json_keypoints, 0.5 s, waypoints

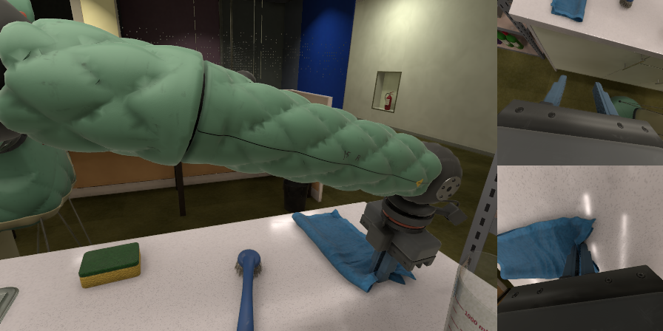R 817 -677 14, 1 18 -98, 0 -98 -18, 5. L 744 -212 134, -2 -59 -81, -100 3 0, 51. Camera 467 -975 360, 30 89 -34, 95 -32 1
{"right": {"points": [815.9, -698.3, 132.6, 816.5, -664.7, 16.7, 816.5, -689.6, 12.3]}, "left": {"points": [745.6, -141.2, 230.7, 708.4, -210.9, 133.7, 779.2, -212.7, 133.7]}}

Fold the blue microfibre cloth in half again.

{"right": {"points": [815.6, -697.9, 129.1, 816.0, -663.7, 13.3, 815.9, -689.8, 8.6]}, "left": {"points": [745.7, -141.3, 230.6, 708.5, -211.0, 133.6, 779.2, -212.8, 133.6]}}
